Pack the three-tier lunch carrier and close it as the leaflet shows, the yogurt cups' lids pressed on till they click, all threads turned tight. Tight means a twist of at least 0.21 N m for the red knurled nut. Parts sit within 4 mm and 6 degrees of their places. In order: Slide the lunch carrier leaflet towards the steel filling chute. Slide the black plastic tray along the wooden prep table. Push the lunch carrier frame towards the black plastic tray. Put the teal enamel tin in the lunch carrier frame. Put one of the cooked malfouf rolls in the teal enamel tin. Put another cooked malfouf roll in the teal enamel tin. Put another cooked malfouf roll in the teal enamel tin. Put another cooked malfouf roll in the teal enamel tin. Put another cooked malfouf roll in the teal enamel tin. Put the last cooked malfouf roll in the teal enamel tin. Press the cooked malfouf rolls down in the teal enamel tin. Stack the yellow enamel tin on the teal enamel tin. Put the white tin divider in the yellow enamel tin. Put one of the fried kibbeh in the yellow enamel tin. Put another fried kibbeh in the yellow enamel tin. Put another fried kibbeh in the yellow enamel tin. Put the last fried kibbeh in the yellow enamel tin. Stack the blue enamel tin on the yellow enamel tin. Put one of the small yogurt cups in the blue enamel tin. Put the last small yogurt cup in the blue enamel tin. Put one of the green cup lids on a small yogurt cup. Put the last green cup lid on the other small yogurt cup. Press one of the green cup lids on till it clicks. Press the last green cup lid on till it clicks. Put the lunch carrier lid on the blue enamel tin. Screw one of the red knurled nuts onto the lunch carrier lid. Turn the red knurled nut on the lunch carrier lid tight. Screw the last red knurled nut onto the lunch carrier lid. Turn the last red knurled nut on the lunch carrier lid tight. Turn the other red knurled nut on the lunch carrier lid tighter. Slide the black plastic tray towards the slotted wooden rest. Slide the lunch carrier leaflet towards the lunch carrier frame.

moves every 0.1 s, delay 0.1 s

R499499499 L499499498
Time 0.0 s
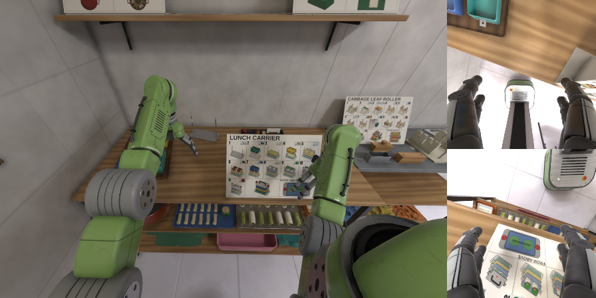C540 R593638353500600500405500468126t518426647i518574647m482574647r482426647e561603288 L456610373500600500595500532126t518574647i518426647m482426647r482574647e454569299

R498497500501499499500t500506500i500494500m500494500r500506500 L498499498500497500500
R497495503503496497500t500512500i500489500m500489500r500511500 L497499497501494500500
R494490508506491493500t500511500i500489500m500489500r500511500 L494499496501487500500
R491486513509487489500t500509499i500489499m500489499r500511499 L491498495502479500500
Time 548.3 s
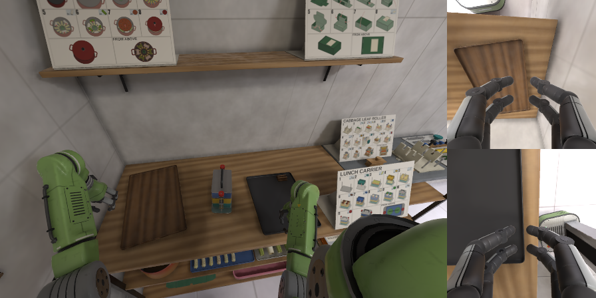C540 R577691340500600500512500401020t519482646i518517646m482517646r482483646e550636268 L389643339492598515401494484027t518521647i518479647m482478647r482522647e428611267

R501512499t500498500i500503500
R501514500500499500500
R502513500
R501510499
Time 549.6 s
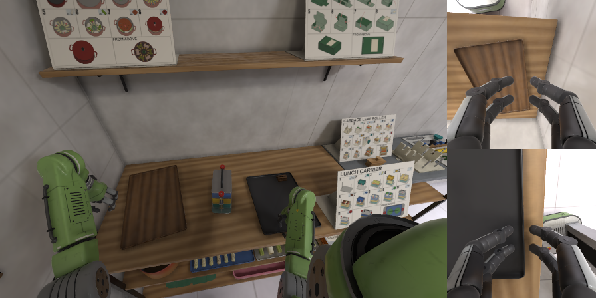C540 R578701340500600500512500401026t519479646i518521646m482521647r482479647e550639268 L389643339492598515401494484027t518521647i518479647m482478647r482522647e428611267

R500505498
hold
hold
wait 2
Rt500505500i500495500m500495500r500506500
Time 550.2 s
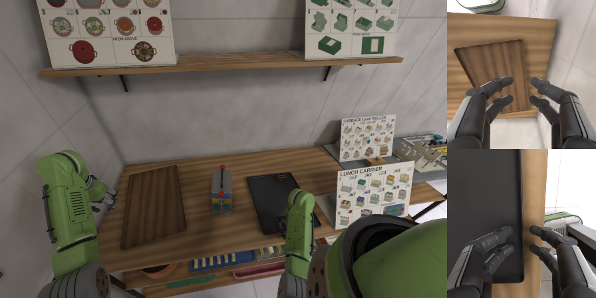C540 R577703339500600500512500401026t519479646i518521646m482521647r482479647e549639267 L389643339492598515401494484027t518521647i518479647m482478647r482522647e428611267

hold
Rm500494500r500506500
Rt500505500i500495500m500494499r500506499
Ri500495500m500494500r500506500
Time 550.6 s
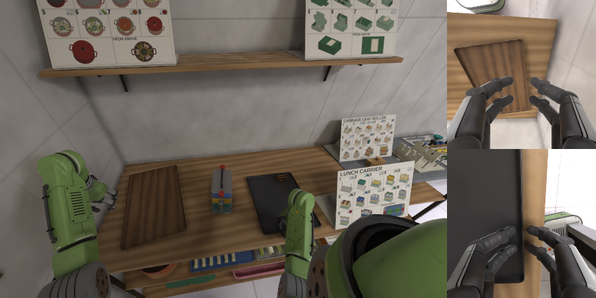C540 R577703339500600500512500401017t519484646i518517646m482516647r482485647e549639267 L389643339492598515401494484027t518521647i518479647m482478647r482522647e428611267

Rt500504500m500495500r500506500
Rt500505500i500495500m500495500r500505500
Ri500495500m500495500r500506500
Rt500505500i500495500m500499500r500505500
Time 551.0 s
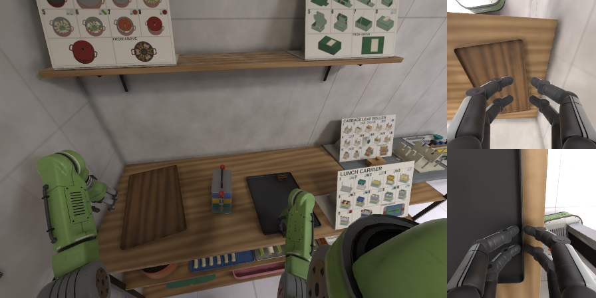C540 R577703339500600500512500401006t519490646i518511647m482511647r482491647e549639267 L389643339492598515401494484027t518521647i518479647m482478647r482522647e428611267

Rt500505500i500495500
Rt500503500i500499499m500498499r500502499
Rt500505497i500490495m500488495r500511494
Rt500510494i500481490m500479490r500520489
Rt500515491i500475486m500474485r500525485
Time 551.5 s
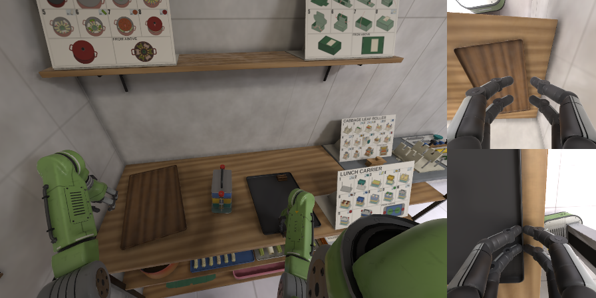C540 R577703339500600500512500401000t519494646i518509646m482509647r482494647e549639267 L389643339492599515401494484027t518521647i518479647m482478647r482522647e428611267

Rt500514492i500476487m500475486r500524486
Rm500476487
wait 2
R500499501
R501499503
R501499508
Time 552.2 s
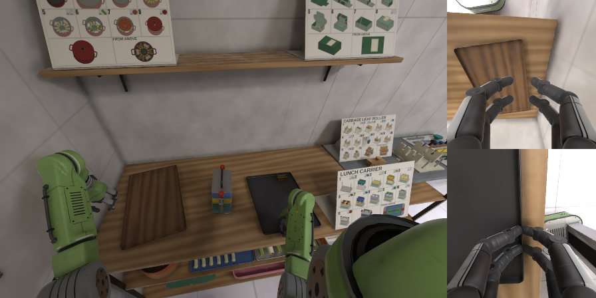C540 R577703340500600500512500401000t519495645i518508646m482508646r482495646e550639268 L389643339492598515401494484027t518521647i518479647m482478647r482522647e428611267

R502499515
R502499521
R503499525
R504499528
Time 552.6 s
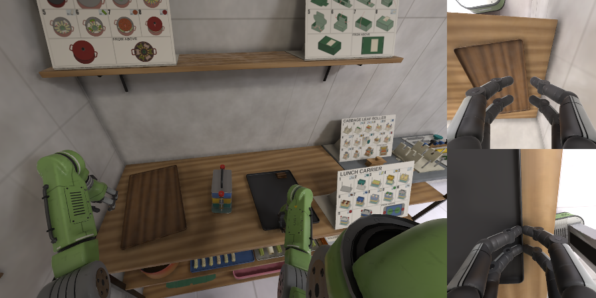C540 R578703346500600499513500401000t519495645i518508646m482508646r482495646e552639274 L389643339492598515401494484027t518521647i518479647m482478647r482522647e428611267

R504499529
R503499528
R503499528
R503499528
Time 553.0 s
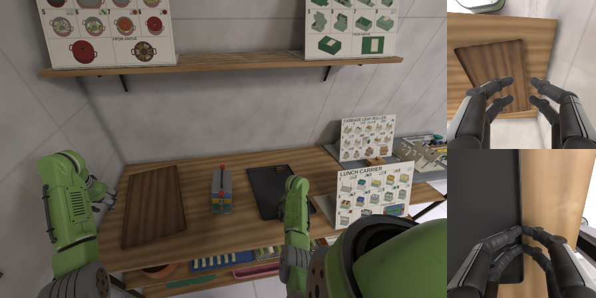C540 R580703358500600499512499401000t519495645i518508646m482508646r482495646e555636286 L389643339492598515401494484027t518521647i518479647m482478647r482522647e428611266

R504499528
R504499528
R503499528
R503499528
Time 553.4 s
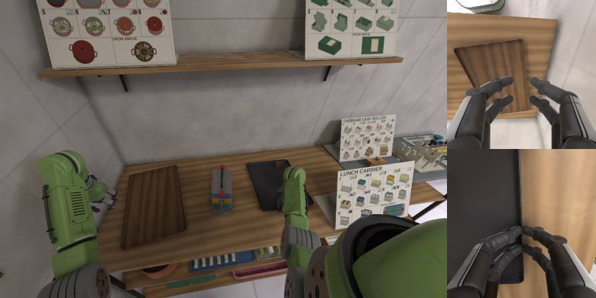C540 R582703373500600499513499401000t519495645i518508646m482508646r482495646e559630302 L389643339492598515401494484027t518521647i518479647m482478647r482522647e428611266

R503499528
R503499526
R503499523
R502499517
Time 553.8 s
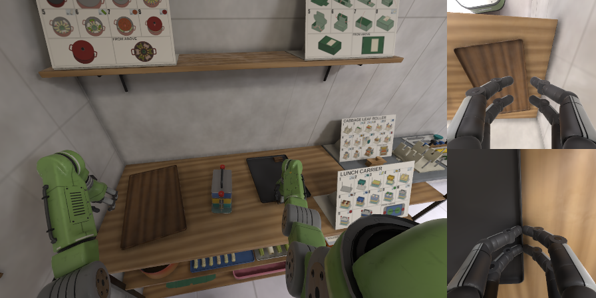C540 R583703383500600499512499401000t519495645i518508646m482508646r482495646e562624311 L389643339492598515401494484027t518521647i518479647m482478647r482522647e428611266

R501499510
R501498504
hold
hold
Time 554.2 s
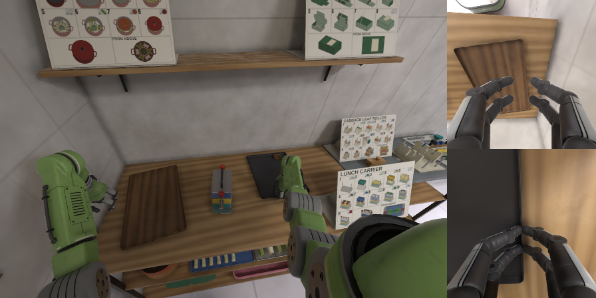C540 R584703389500600499512499401000t519495645i518508646m482508646r482495646e563618318 L389643338492598515401494484027t518521647i518479647m482478647r482522647e428611266

hold
hold
hold
R499498499
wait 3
Rt500507497i500488495m500487495r500512495
Rt500501500i500499500m500499500r500501500
Rt500499500i500501500m500501500r500499500
R499499498t500498499i500501499m500501499r500499499
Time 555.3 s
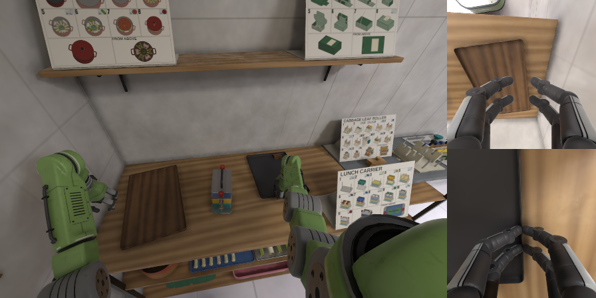C540 R584703389500600500512500401000t519494646i518508646m482509647r482494647e563619317 L389643338492598515401494484027t518521647i518479647m482478647r482522647e428611266

Rt500498499i500502499m500501499r500498499
Rt500498500i500502500m500502500r500498500
Rt500491501i500509500m500509500r500489500
Rt500487501i500512500m500513500r500485500
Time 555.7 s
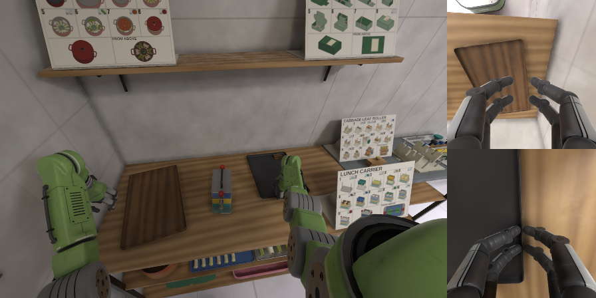C540 R583703389500600500512500401004t519491645i518511646m482511646r482492646e563619317 L389643338492598515401494484027t518521647i518479647m482478647r482522647e428611266

Rt500488501m500511500r500487500
Rm500506500
hold
Ri500501501
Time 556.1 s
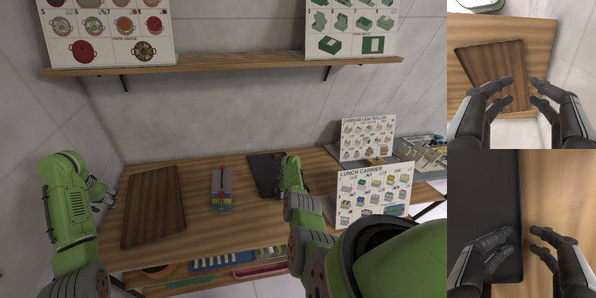C540 R583703389500600500512500401028t519478647i518522646m482522646r482478646e563619317 L389643338492598515401494484027t518521647i518479647m482478647r482522647e428611266

hold
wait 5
R500496498
R500490498
R500481498
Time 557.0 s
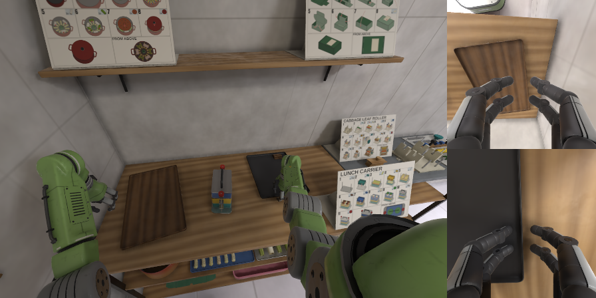C540 R583702389500600500512500401029t519477647i518523647m482523646r482477646e563619317 L389643338492598515401494484027t518521647i518479647m482478647r482522647e428611266

R499470499
R501465497501499498500
R506467494501497494500
R512474489502494488500
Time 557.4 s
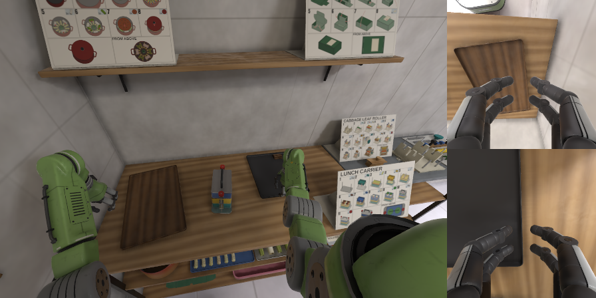C540 R584690388502600501514501401029t519477647i518523647m482523646r482477646e562619314 L389643338492599515401494484027t518521647i518479647m482478647r482522647e428611266

R519481485503491482500
R524486480503489477500
R528486479502488474500
R528487479501488473500
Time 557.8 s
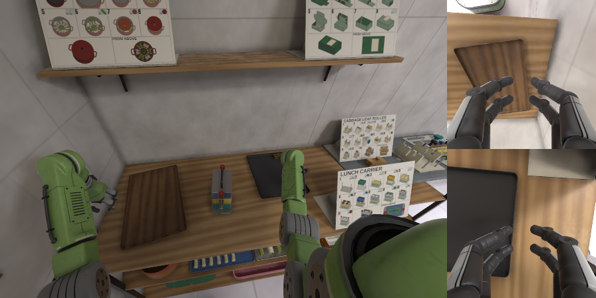C540 R594682382529595508527500404029t519477647i518523647m482523646r482477646e557625303 L389643339492599515401494484027t518521647i518479647m482478647r482522647e428611266

R529487479500489472500
R529488478500490472500
R529488479499490471500
R529488479497490471500
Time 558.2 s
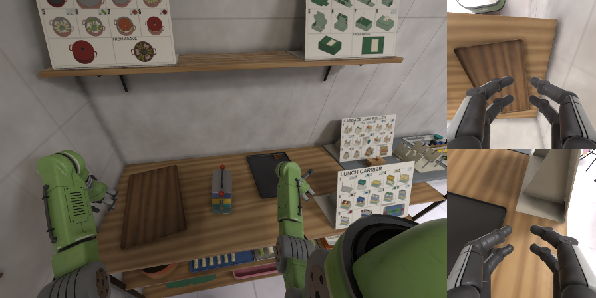C540 R607676373562577516540487409029t519477647i518523647m482523646r482477646e553632290 L389643339492599515401494484027t518521647i518479647m482478647r482522647e428611266

R529488479497491471500
R528489481497493473500
R524491483497495476500
R518493487497496481500
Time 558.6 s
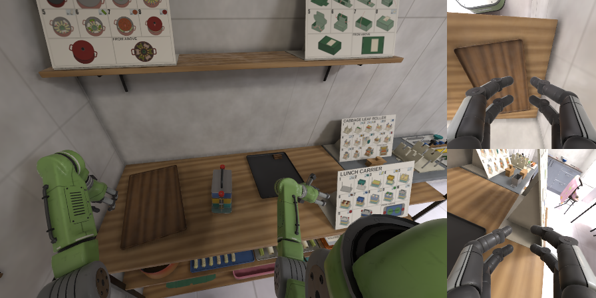C540 R620670366585548521541466415029t519477647i518523647m482523646r482477646e550638278 L389643339492598515401494484027t518521647i518479647m482478647r482522647e428611266

R511496492498498488500
R506498495499499493500
hold
hold
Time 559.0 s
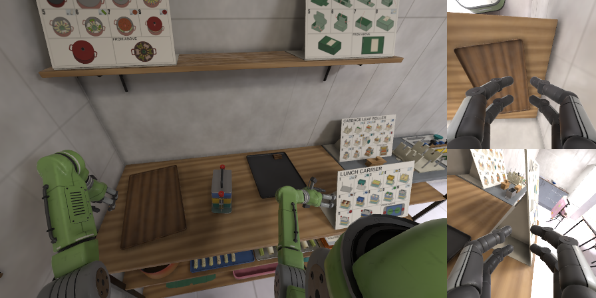C540 R624669362591535523537457418029t519477647i518523647m482523646r482477646e549641273 L389643339492598515401494484027t518521647i518479647m482478647r482522647e428611266

R500499499
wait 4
R501500499
hold
hold
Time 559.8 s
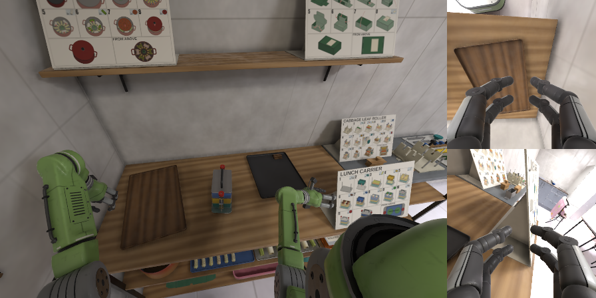C540 R625669362591535523537457418029t519477647i518523647m482523646r482477646e549641273 L389643339492598515401494484027t518521647i518479647m482478647r482522647e428611266

hold
R506499499
R514499499500499500500
R523499500
R529499501501498500500
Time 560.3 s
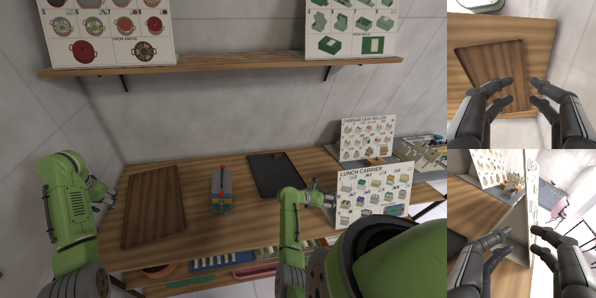C540 R628669363591535523537457418029t519477647i518523647m482523646r482477646e550641274 L389643339492598515401494484027t518521647i518479647m482478647r482522647e428611266

R529499502
R526499502
R521499502
R515499501
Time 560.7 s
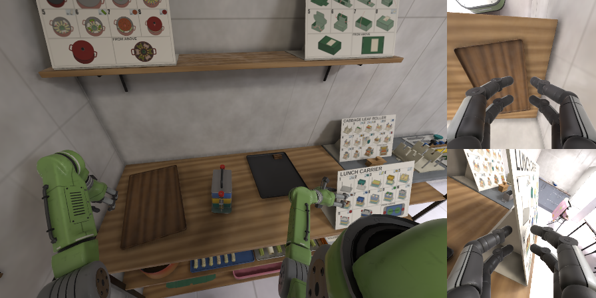C540 R639669364590535525539458418029t519477647i518523647m482523646r482477646e553640277 L389643339492598515401494484027t518521647i518479647m482478647r482522647e428611266

R508499500
hold
hold
R499499499
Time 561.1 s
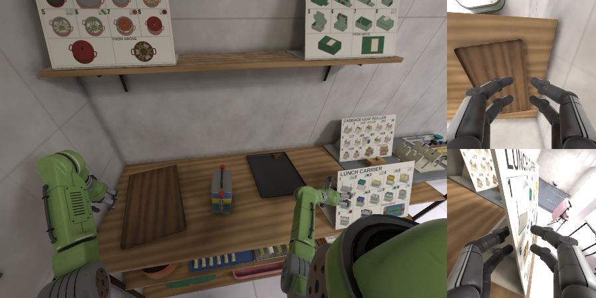C540 R644669364590535525539458418029t519477647i518523647m482523646r482477646e555640278 L389643339492598515401494484027t518521647i518479647m482478647r482522647e428611266

hold
hold
hold
R499499499
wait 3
Rt500505500i500494500m500495500r500505500
hold
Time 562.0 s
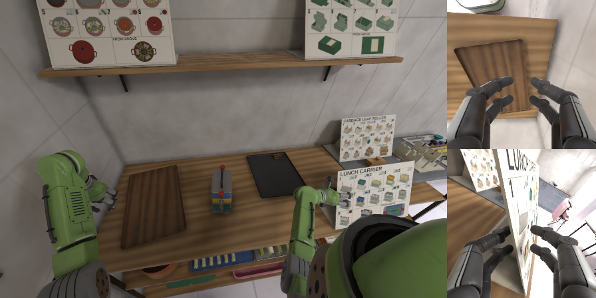C540 R644669365590535525539458418028t519478647i518522647m482522646r482478646e555640279 L389643339492598515401494484027t518521647i518479647m482478647r482522647e428611266

Rt500505500
Rt500505500i500494500m500495500r500505500
Rt500505500i500494500m500495500r500505500
Rt500505500i500494500r500505500
